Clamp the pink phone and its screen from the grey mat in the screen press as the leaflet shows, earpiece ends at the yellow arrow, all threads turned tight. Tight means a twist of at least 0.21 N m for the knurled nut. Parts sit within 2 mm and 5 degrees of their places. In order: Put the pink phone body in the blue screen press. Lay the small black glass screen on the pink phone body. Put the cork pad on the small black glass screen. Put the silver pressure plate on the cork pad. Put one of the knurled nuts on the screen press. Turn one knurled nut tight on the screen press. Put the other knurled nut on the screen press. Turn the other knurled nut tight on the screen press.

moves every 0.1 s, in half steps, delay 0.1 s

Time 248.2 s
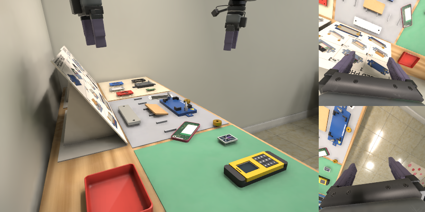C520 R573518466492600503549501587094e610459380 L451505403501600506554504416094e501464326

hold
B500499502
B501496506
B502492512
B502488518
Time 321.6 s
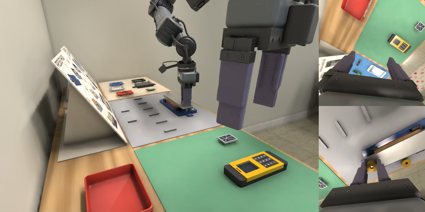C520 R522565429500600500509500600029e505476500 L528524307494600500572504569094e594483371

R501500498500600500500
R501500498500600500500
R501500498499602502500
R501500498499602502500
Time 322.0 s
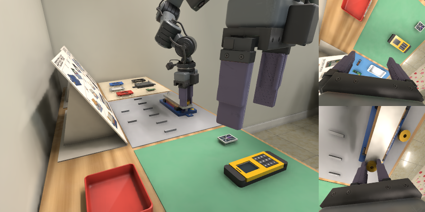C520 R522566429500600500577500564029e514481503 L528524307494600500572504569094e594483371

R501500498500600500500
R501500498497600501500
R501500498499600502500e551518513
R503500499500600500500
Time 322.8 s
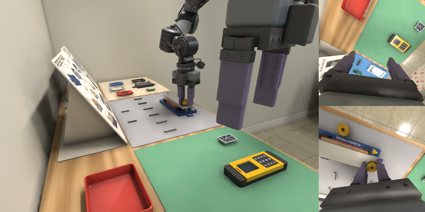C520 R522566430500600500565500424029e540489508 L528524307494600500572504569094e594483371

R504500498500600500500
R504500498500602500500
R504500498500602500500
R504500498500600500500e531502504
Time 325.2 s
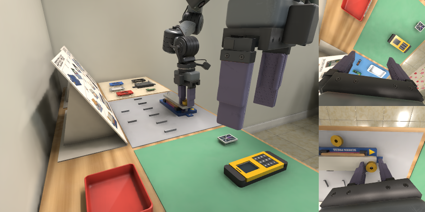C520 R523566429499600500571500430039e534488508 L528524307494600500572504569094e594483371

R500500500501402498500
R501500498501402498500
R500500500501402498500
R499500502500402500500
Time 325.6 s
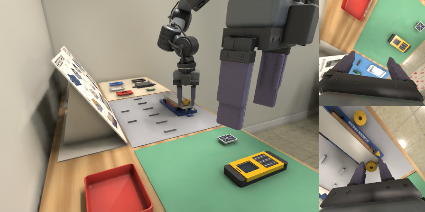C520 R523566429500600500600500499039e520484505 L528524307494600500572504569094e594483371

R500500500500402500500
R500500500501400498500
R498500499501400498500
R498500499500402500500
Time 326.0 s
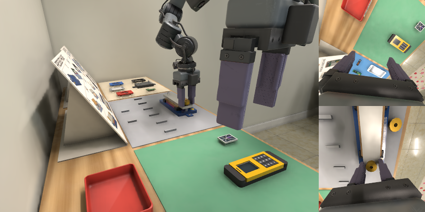C520 R523566429500600500579500562039e512480503 L528524307494600500572504569094e594483371

R500500500500402500500
R502500501500400500500
R500500500500400500500
R500500500501400498500
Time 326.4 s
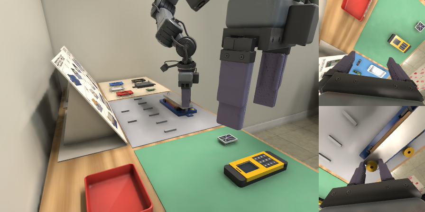C520 R523566429499600500503500600039e501473498 L528524307494600500572504569094e594483371

R500500500501408498461
R498500499500442500500
R500500500500478500500
hold
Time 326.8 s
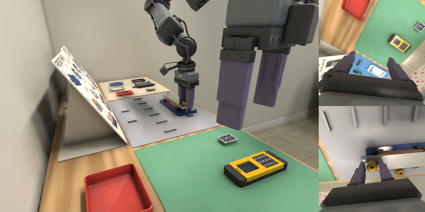C520 R522566429500600500450500587039e497470495 L528524307494600500572504569094e594483371

hold
hold
hold
hold
R501500498498546499500
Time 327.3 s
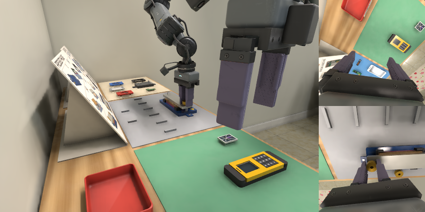C520 R522566430500600500450500586028e497470495 L528524307494600500572504569094e594483371

R501500498498592499500
R501500498499606502500
R498500499499608502500
R498500499500608500500
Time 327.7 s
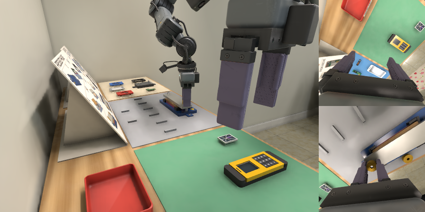C520 R523566429500600500513500599027e502474499 L528524307494600500572504569094e594483371

R498500499500608500500
R500500500500608500500
R500500500500606500500
R500500500500608500500
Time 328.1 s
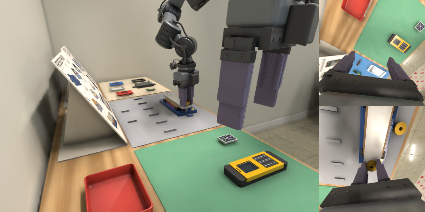C520 R522566429500600500588500548027e514481504 L528524307494600500572504569094e594483371

R502500501500608500500
R502500501500606500500
R502500501500606500500
R502500501500608500500
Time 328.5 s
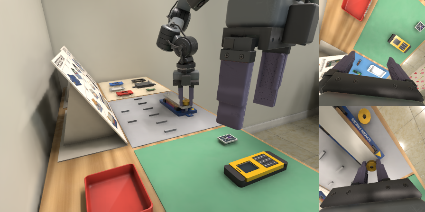C520 R522566429500600500594500467027e527487506 L528524307494600500572504569094e594483371

R504500501500608500500
R504500501500606500500e562514508
R504500501500604500500
R504500501500592500500
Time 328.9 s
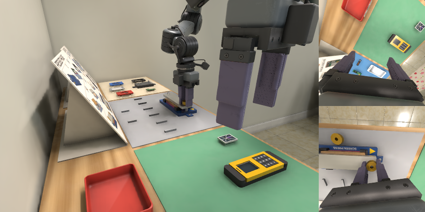C520 R522566429500600500542500409027e541490508 L528524307494600500572504569094e594483371

R506500499500578500500
R504500498500572500500
R501500498500572500500
R501500498500570500500
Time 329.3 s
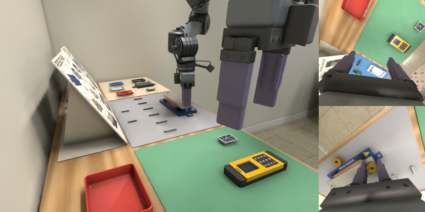C520 R523566430500600500486500401029e550490510 L528524307494600500572504569094e594483371

R498500499500568500500
R498500499499568502500
R501500498502568501500
R501500498500568500500
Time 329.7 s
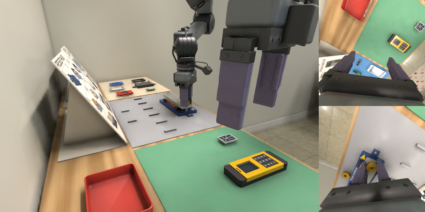C520 R522566429500600500439500421029e555491510 L528524307494600500572504569094e594483371

R500500500500564500500
R500500500502540501500
R502500501502514501500
R502500501500502500500
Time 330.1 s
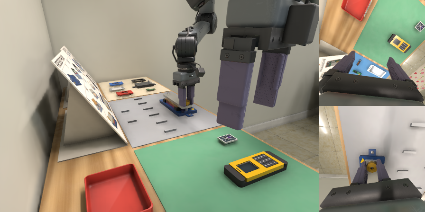C520 R522566429500600500418500443028e557490510 L528524307494600500572504569094e594483371

hold
R502500501500504500500
R502500501500528500500
R502500501500550500500
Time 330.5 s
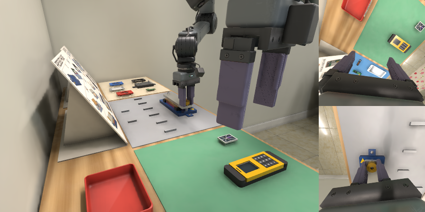C520 R522566429500600500412500452028e558490510 L528524307494600500572504569094e594483371

R502500501500536500500
R502500501500514500500
hold
hold
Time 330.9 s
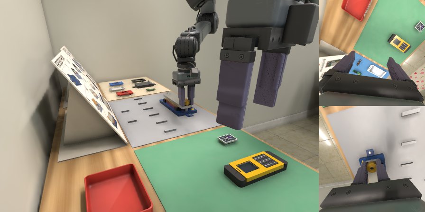C520 R522566429500600499406500465027e559490510 L528524307494600500572504569094e594483371

R501500503500504500517
hold
hold
hold
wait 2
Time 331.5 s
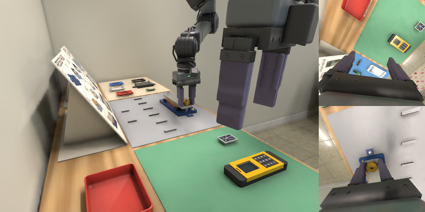C520 R522566430500600500406500466044e559490510 L528524307494600500572504569094e594483371

R501494498
R500484500
R501476506500494500500
R502472511500482500500
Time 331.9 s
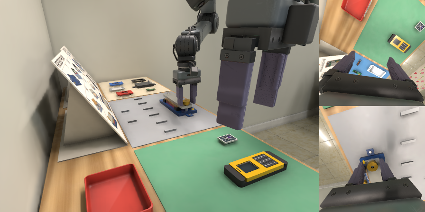C520 R522564429500600499406500467044e559490510 L528524307494600500572504569094e594483371

R503476517501472498500
R503486521501468498500
R503494521500466500500
R503498521500464500500
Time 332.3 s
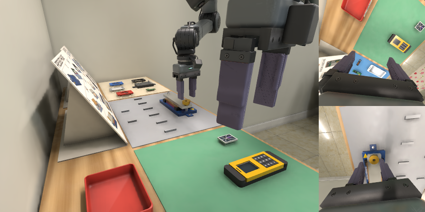C520 R523559434500600500415500447044e562489514 L528524307494600500572504569094e594483371

R504500522500464500500
R504500522500464500500
R503500521500464500500
R504502522500464500500e497496512
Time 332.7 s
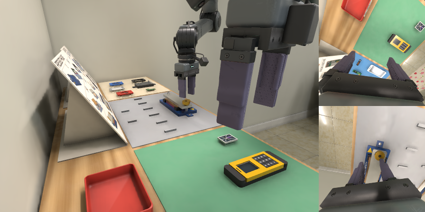C520 R524559439500600500434500425044e564488518 L528524307494600500572504569094e594483371

R504502522500466500500
R501500523500466500500
R504500522500464500500
R504500522500464500500
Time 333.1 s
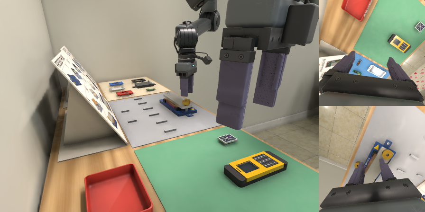C520 R525559443500600500457500410044e563487522 L528524307494600500572504569094e594483371

R503500521501464498500
R503500521501464498500
R504500522500466500500
R503500524500466500500
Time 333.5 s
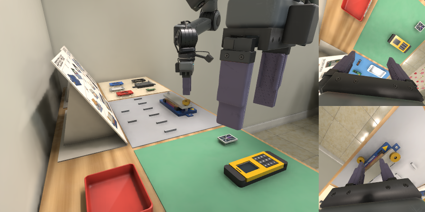C520 R526559448500600500481500402044e564487523 L528524307494600500572504569094e594483371

R503500524500464500500
R505500521500464500500
R504502522500464500500
R501506523500464500500
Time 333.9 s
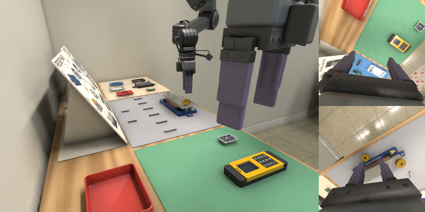C520 R527559453500600500512500401044e562485529 L528524307494600500572504569094e594483371

R502510518500468500500
R502518516500474500500e454492525
R504522512500482500500e452492521
R502520508500492500500e468492512
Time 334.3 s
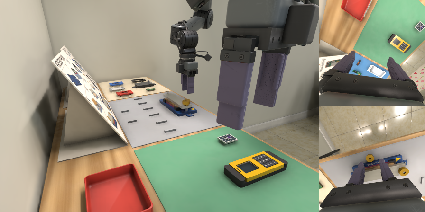C520 R527562458500600500534500406044e553483535 L528524307494600500572504569094e594483371

R502514501
R501508498
hold
hold
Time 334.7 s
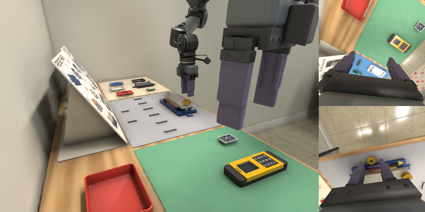C520 R527565458500600500536500407044e550482536 L528524307494600500572504569094e594483371

hold
hold
R499512502501498498500
R496526502
R497534501
